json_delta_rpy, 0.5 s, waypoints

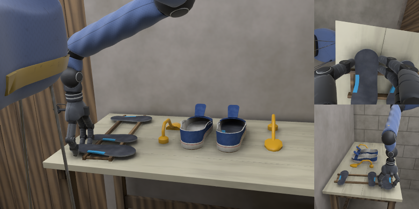R 643 143 29, 0 0 -100, 100 9 0, 63, tips 0 -43 176, 15 41 178, -15 43 178. Base. Camera -357 -519 517, 90 32 -28, 31 -95 -6

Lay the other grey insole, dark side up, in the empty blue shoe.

{"arm": {"position": {"x": 1.1, "y": -20.4, "z": 96.1}, "rotation": {"roll": 1.1, "pitch": 0.3, "yaw": 5.6}, "grip": 0.31, "thumb": {"thumb_x": 0.0, "thumb_y": 12.4, "thumb_z": -2.5}, "index": {"index_x": 0.0, "index_y": -9.0, "index_z": -1.6}, "middle": {"middle_x": 0.0, "middle_y": -10.1, "middle_z": -1.7}}, "base": {"forward": -0.3, "left": 0.6, "turn_left": 0.0}}
